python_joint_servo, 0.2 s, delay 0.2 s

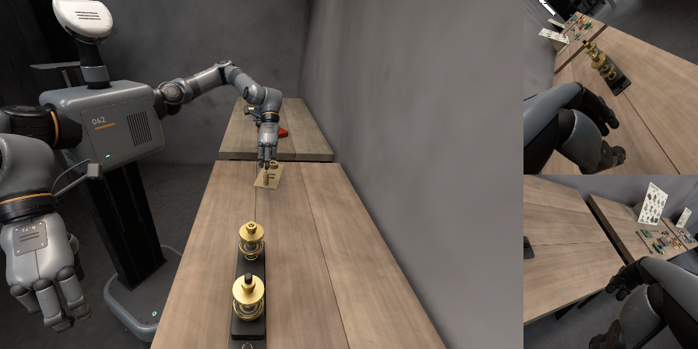R joints 85 104 -78 113 -103 68 -121, 530 -346 200, 0 0 -100, 90 -43 0, 62, tips 17 7 124, 27 86 125, 6 86 125, -13 40 67. L joints 46 102 -42 124 119 -50 -28, 499 263 160, 2 -1 -100, -51 86 -2, 25, tips 17 -26 123, 25 -68 125, 6 -67 125, -13 -40 66. Torso joints 635. Base. Camera 890 -379 564, -45 72 -52, 84 54 2
right.servo_j([1.478, 1.813, -1.354, 1.964, -1.798, 1.181, -2.119])
right.gripper.move(0.062)
right.move_thumb(0.017, 0.007, 0.124)
right.move_index(0.027, 0.086, 0.125)
right.move_middle(0.006, 0.086, 0.125)
right.move_ring(-0.013, 0.040, 0.067)
left.servo_j([0.805, 1.777, -0.734, 2.163, 2.079, -0.872, -0.495])
left.gripper.move(0.025)
left.move_thumb(0.017, -0.026, 0.123)
left.move_index(0.025, -0.068, 0.125)
left.move_middle(0.006, -0.067, 0.125)
left.move_ring(-0.013, -0.040, 0.066)
torso.move(0.635)
base.move(0.000, 0.000, 0.000)

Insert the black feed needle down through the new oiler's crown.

right.servo_j([1.480, 1.810, -1.353, 1.962, -1.799, 1.184, -2.118])
right.gripper.move(0.063)
right.move_ring(-0.013, 0.040, 0.066)
left.servo_j([0.717, 2.057, -0.808, 2.242, 2.214, -0.653, -0.523])
left.move_thumb(0.016, -0.026, 0.124)
left.move_middle(0.006, -0.068, 0.125)
left.move_ring(-0.013, -0.040, 0.067)
